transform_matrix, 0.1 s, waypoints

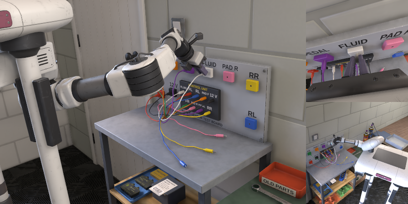R 798 -305 243, 67 -25 -70, -35 -94 0, 11. Camera -343 -784 572, 79 51 -34, 52 -85 -7
matrix: 0.660 -0.346 0.667 0.798 -0.244 -0.938 -0.245 -0.305 0.710 -0.001 -0.704 0.243; gripper: 0.011

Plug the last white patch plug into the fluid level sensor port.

matrix: 0.657 -0.351 0.668 0.798 -0.248 -0.936 -0.249 -0.304 0.712 -0.002 -0.702 0.243; gripper: 0.024
